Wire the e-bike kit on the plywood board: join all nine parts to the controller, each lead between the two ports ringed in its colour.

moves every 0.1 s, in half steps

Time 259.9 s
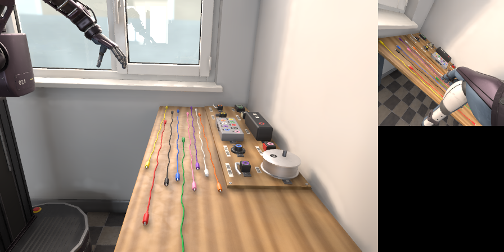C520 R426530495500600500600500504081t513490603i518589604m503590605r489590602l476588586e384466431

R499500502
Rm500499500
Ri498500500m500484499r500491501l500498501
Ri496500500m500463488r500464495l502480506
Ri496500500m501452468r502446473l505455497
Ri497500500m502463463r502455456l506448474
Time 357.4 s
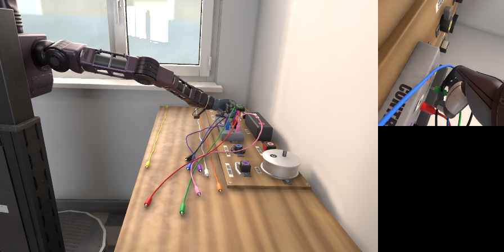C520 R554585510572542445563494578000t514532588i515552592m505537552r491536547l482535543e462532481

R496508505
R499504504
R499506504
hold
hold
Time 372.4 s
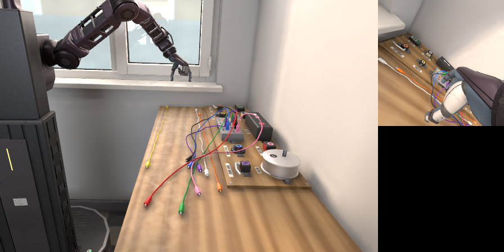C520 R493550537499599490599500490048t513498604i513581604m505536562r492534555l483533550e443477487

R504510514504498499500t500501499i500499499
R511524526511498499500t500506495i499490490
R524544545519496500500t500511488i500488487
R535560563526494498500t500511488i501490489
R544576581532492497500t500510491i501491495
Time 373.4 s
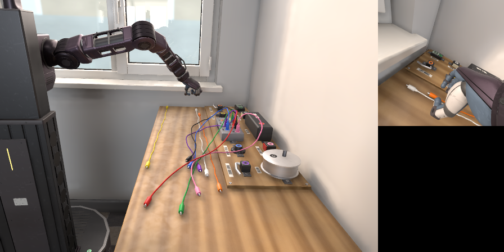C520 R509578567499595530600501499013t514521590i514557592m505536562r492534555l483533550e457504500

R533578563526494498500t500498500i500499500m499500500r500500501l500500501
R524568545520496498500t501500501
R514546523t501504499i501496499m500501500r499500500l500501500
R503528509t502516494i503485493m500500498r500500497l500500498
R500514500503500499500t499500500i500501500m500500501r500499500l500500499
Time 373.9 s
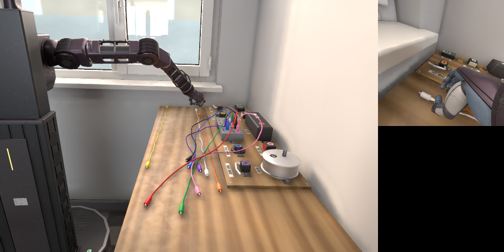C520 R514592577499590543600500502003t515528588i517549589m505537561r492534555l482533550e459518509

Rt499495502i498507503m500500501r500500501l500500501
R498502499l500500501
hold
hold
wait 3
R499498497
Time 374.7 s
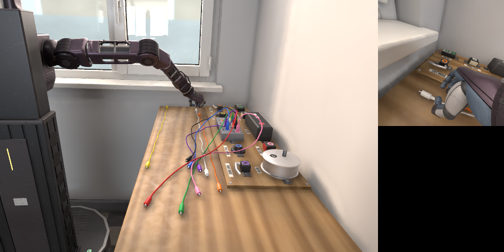C520 R514594577499590544600500502011t514523590i515556592m505537562r492534556l482533550e459518510

hold
hold
hold
R498506508
R497516518
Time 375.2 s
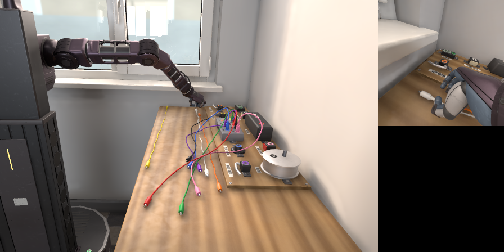C520 R515594578499590544600500502011t514523590i515556592m505537562r492534556l482533550e459519510

R495528530
R497534537
R496536532
R497530522
R497520510
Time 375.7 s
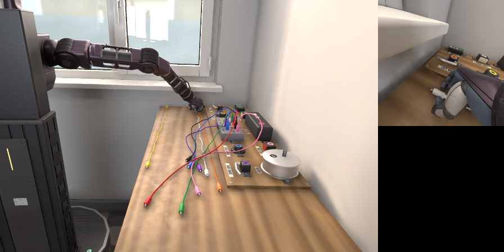C520 R514602585499590544600500502011t514523590i515556592m505537562r492534556l482533550e458527517

R497510503
R498504499
R498502499
hold
hold
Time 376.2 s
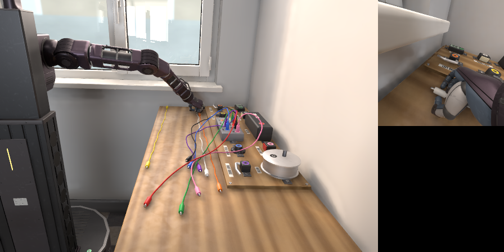C520 R515603585499590544600500502011t514523590i515556592m505537562r492534556l482533550e457529518

Rt500505500i500495500
hold
hold
Ri501495500
Ri500495500
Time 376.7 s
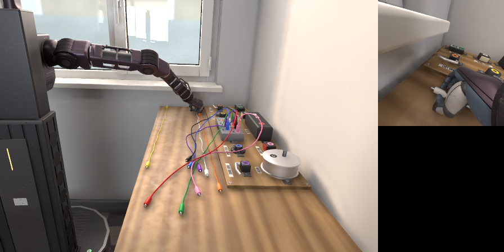C520 R515603585499590544600500502004t514527591i515550592m505537562r492534556l482533550e457529518

Rt500497500i500499500
Rt501509495i502491494m500500499r500500499l500500499
Rt503520488i504482486m500500497r500500497l500500498
Rt504524485i505480484l501500498
R496492499t503518489i503484489m500500497l501500498
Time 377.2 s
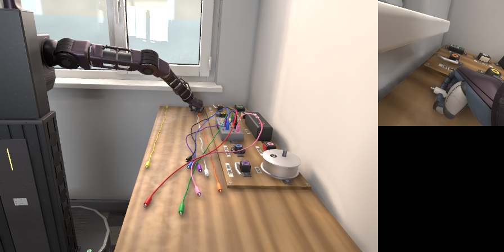C520 R515603585499590544600500502001t514529589i516548590m505537559r492534553l482533548e457529518

R496482499t503517491i503484491m500500497r500500498l501501498
R499466497498500499500t502512494i502488494r500500498
R500456492495498496500m500500497r500500498l500500498
R504448474484492491500r500500498l500500498
R511450451471488485500m500500498r500500498
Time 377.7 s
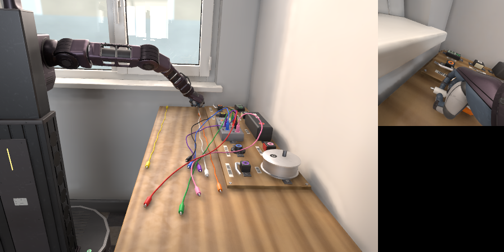C520 R515595582501593538600496505001t515529590i516548591m505537555r492534550l482534545e458524514

R519454424457482478500t502512494m500500498r500500498l500500498
R525460405446478473500
R529464394439474468500
R531466388433472466500m500501499r500501499l500501499
R530468384431472466500
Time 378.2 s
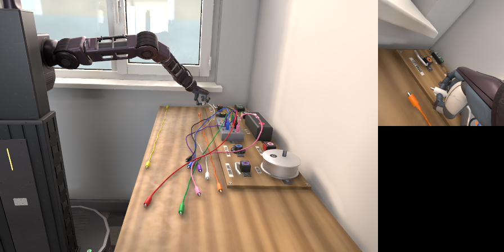C520 R523586556522597494593480531001t515529590i516548591m505537553r492534548l482534543e458511506

R529470386433472466500
R529472386434474465500
R529472386434474465500r500501499
R529472386434474465500
R530474384433472466500
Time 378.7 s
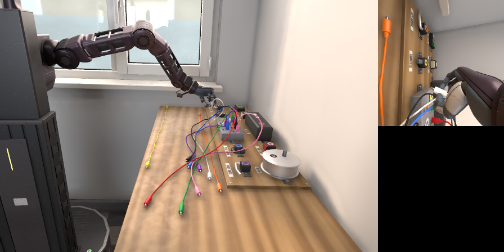C520 R532578527555570454576481562002t515529590i516548591m505538553r492535547l482535543e456502501

R532480391439474468500
R534486399444478472500
R538498420455482477500
R539510443467488484500t502513493i502486492r499501499
R532518470484494491500
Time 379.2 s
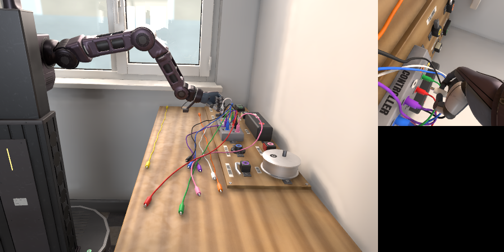C520 R542576506574538444562495578002t514529590i516548591m505538553r492536547l482535543e457504502

R524522491
R513518500
R504512501
hold
R497502501
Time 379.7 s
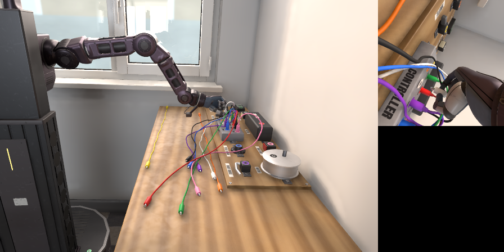C520 R545580506574537444562495578002t514529590i515548591m505538553r491536547l482535543e458509504

hold
R497500501
hold
hold
hold
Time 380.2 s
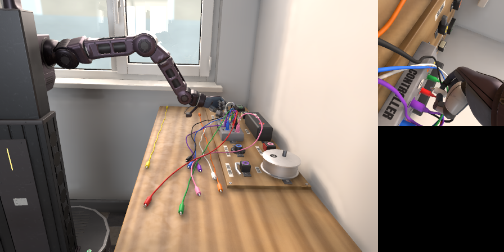C520 R545580506574537444562495578002t514529590i515548591m505538553r491536547l482535543e458510504

hold
hold
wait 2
R498506499
R498514499
R498522499
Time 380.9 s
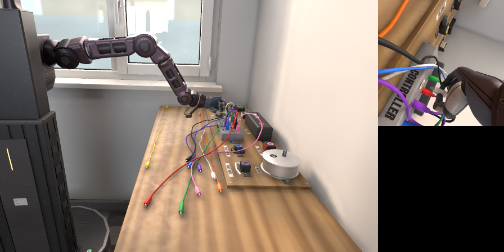C520 R545581506574537444562495578002t514529590i515548591m505538553r491536547l482535543e458511504

R498522499
R496520501
R497514501
R497510501
R498506499
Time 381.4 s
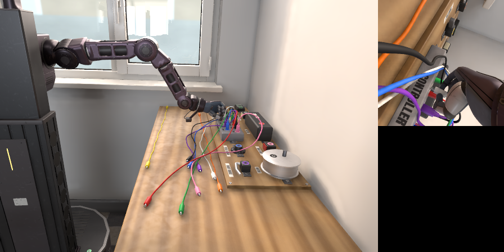C520 R545586506574537444562495578002t514529590i515548591m505538553r491536547l482535543e459515505

hold
R497504501t503516492i504484490
R497504501t503519489i504481487
Rt504521487i505479485
Rt504524484i505477482
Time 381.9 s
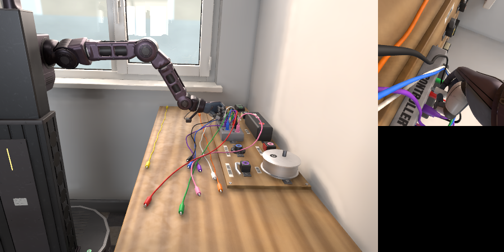C520 R545586506574537444562495578001t514529589i516547591m505538553r491536547l482535543e459515506

Rt505526482i506476480
Rt505527480i506475478
R498502499503500499500
R496504499505500497500
R496508499508500496500
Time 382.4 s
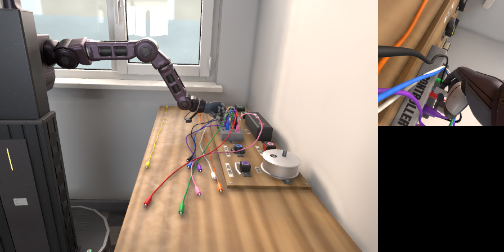C520 R545586505574537444562493578000t513530589i516548591m505538553r491536547l482535543e459516506

R494512498
R494514498503500497500
R494516498
R496518499
R494522498
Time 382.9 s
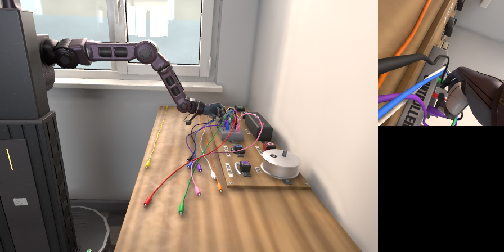C520 R545588505575537445562488578000t511532589i515549592m505538553r491536547l482535543e459518506

R494524498501500503500
R494524498i507472477
hold
R496518499499498502500
R496514499497498503500
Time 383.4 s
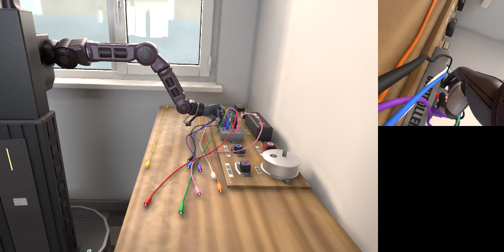C520 R544589505575537446562487577000t510533588i515550592m505538553r491536547l482535543e459519507

R497506501491500508500
R499500502489500509500
R499498502
R497498501497500503500
hold
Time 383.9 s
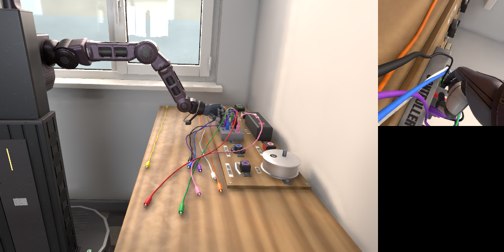C520 R545589505574537444562493578000t512532588i515550592m505538553r491536547l482535543e459517506

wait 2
Rt507524482i507473478
Rt505518489i505478485m500499502r500500501l500500501
Rt503503499i501492495m500500505r500499503l500499503
Rt502493502i499504500m500498507r500498507l500499504
Rt502491502i499507500m500499507r500499504
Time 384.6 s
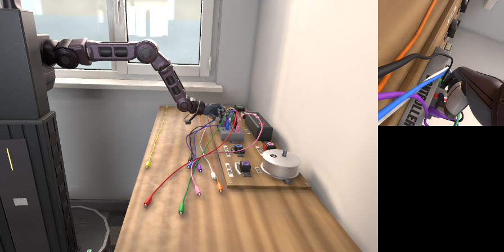C520 R545588505574538444562494578002t513530590i515551591m505537557r491535550l482534545e459517506

Rt502491501i499507500m500499504
Rt501495501r500500502l500500501
Rt500499500i500501500m500501502l500500501
Ri500499500m500501503
Rr500500502l501500501
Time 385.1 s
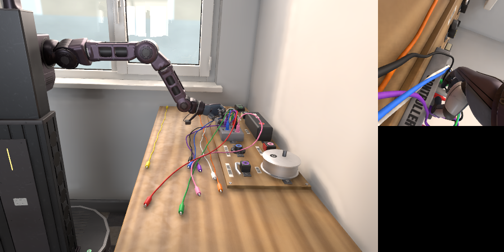C520 R544589505574538444562494578011t514522591i514557592m505536561r491534554l481534548e459517506

Rm500501503l501500501
R497496503
R492496506r500499501l500500501
R480492510
R467488517m500500499
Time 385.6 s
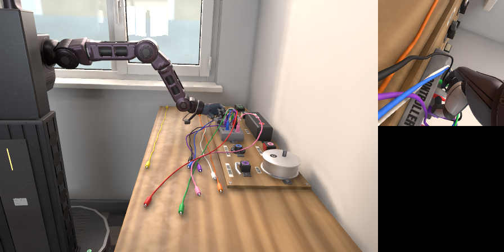C520 R544588506574538444562494578011t514523591i514556592m505537564r491534556l482533549e459516506

R452480527506502502500
R441476536511504505500
R429476553524510512500
R421480572536514520500
R415488591549520526500
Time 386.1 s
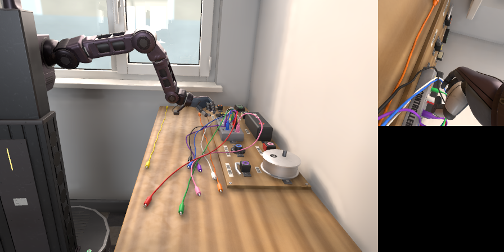C520 R528584516568550446567488573011t514523591i514556592m505537563r491533556l482533549e457504501

R413494605558524531500
R413500609561526532500
R415500610563526532500
R415502610563526534500
R413502609563526534500
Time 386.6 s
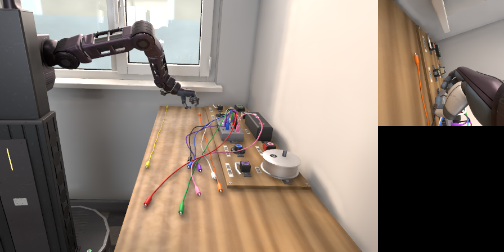C520 R507585543540587470585477548011t514523591i514556592m505537563r491533556l482533549e457503498

R414504607561524532500
R415506605561524532500
R415506605561526532500
R413506605561526534500
R418510600558524531500
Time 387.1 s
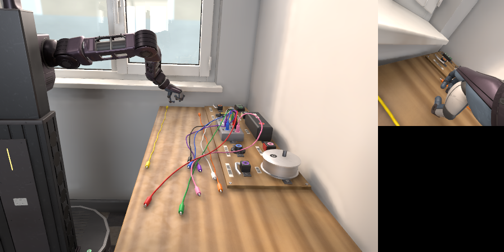C520 R485586570512598513597486517011t514523591i514556592m505537563r491533556l482533549e458511501

R426516590554520527500
R442524570543516522500
R457530550531512516500
R477528526516506509500
R488522511
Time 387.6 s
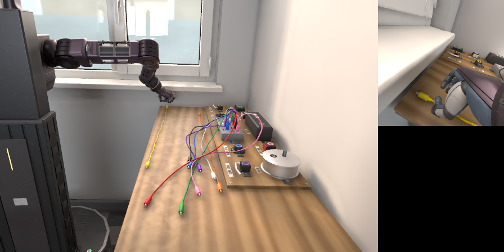C520 R472592586499590543600500502011t514523591i514556592m505537563r491533556l482533549e459519509

R497512501502500501500
R498506499
R498502499
hold
hold
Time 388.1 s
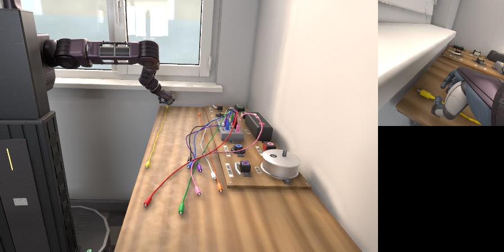C520 R472594586499590544600500502011t514523591i514556592m505537563r491533556l482533549e459519510

R500506508500494500500
R498514518500486500500
R499526531501478498500
R499534537501474498500
R500534534500478500500
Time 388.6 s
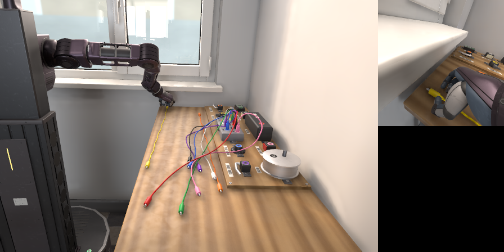C520 R472599592493590543599500517011t514523591i514556592m505537563r491533556l482533549e459522513

R499530523500486500500
R499518510500494500500
R497512503
R499506502
hold
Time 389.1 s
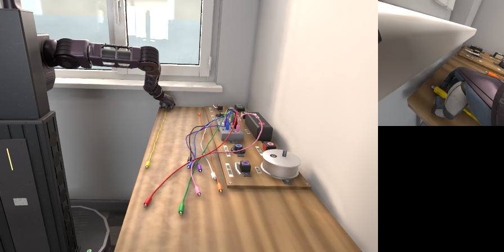C520 R472603595491590543598500521011t514523591i514556592m505537562r491533556l482533549e458525516

hold
hold
Rm500499500
Rt500505500i500495500l501499501
hold
R497498501
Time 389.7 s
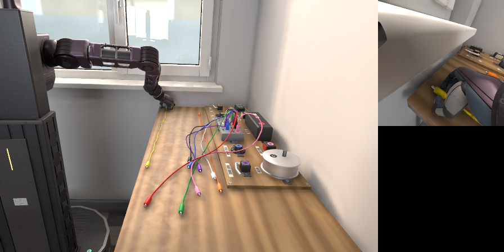C520 R472603595491590543598500521006t514525591i515553592m505536562r491533556l482533550e458525516

Ri501495500
Rt500497500i501495500m500501500
Rt500497500i500499500
Rt502510495i502491494m500500499r500501498l500500499
Rt503522487i504483486m500500497r500500497l500500498
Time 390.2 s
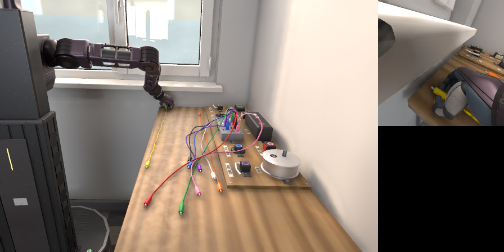C520 R472603595491590543598500521005t514525590i516548591m505537562r491534556l482533550e458525516

Rt504528480i506476479
Rt504526483i505477481m500500497r500500498l501500498
Rm500500497r500500498l501501498
Rr500500498
R498498499i506476480m500500497r500500498l500500498
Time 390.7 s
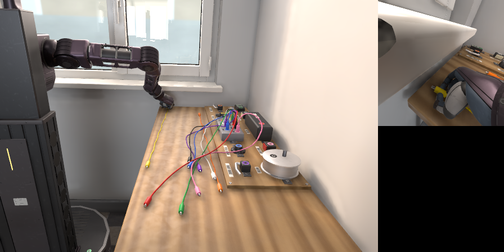C520 R472603595491590543598500521000t514530589i516548591m506537557r492534552l483533547e458525516

R498492499r500500498l500500498
R499484497
R501470496498498499500m500500498r500500498l500500498
R506458494497498497500
R521452479488496492500
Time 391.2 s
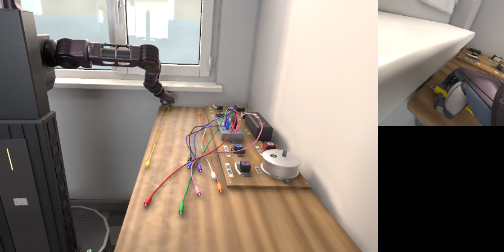C520 R473598594491590542598500522000t514530589i516548591m506537554r492533549l482533544e458523513

R539452462478492485500m500501499r500501498l500501499
R561458439465488477500
R579464422456484472500
R591468411449484467500e499470462
R594470408446482464500
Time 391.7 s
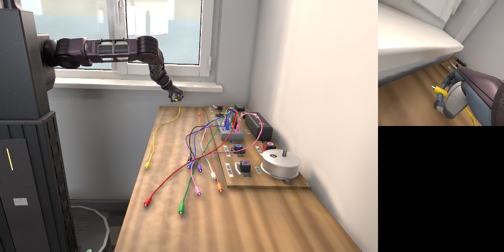C520 R489589579507599514594489533000t514530589i516548591m506538553r492534548l482534543e459515505

R594472406444482464500
R594474406444482464500
R596472406444482464500
R597474405444480464500
R597474405444482464500
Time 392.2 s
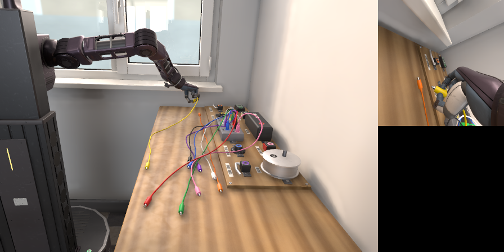C520 R513582555537589473582482554000t514530589i516548591m506538553r492534548l482534543e458508500

R595476404444482464500
R595476404444482464500
R595478404446482464500
R593482410449482467500
R588488419455484471500
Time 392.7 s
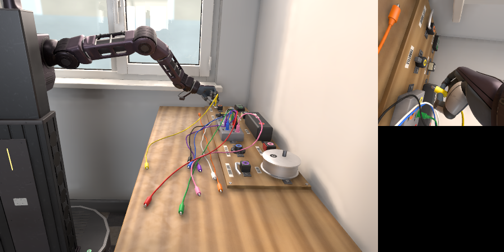C520 R538576530565556448568489573000t514530589i516548591m506538553r492534548l482534543e458507502

R579500437465488477500
R566512456476492482500
R545522478
R527524494495498496500
R510518501
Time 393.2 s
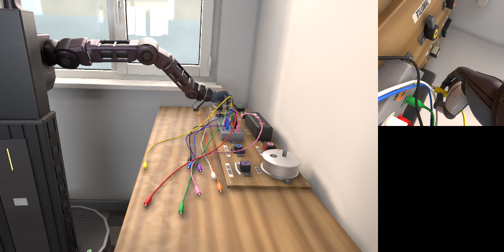C520 R554578520574536444562495578000t514530589i516548591m506538553r492534548l482534543e459518507

R502512501
R497506501t505526481i507475479r500501499l500501499
hold
R497502501
hold
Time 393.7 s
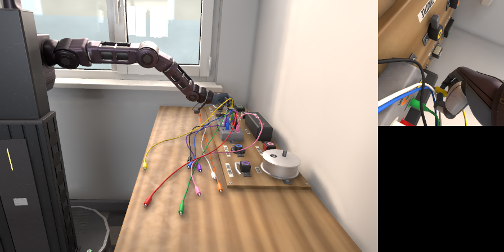C520 R554580520574536444562495578000t514530589i515548591m506538553r492535547l482535542e459520508

hold
hold
R498498506498500499500
R501500511496500501500
R501504517492500500500
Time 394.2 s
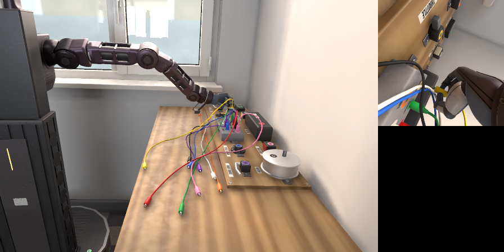C520 R555580521574535443562497578000t514530589i515548591m506538553r492535547l481535542e459521509

R501508517492500500500
R500514513494500500500
R500518506
R497516501
R498510499
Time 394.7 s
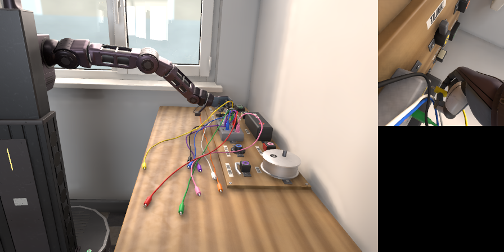C520 R556584523574533442562500578000t514530589i515548591m506538553r492535547l481535542e459526512

R496504499
R496502501
R496500501
hold
hold
R497500495
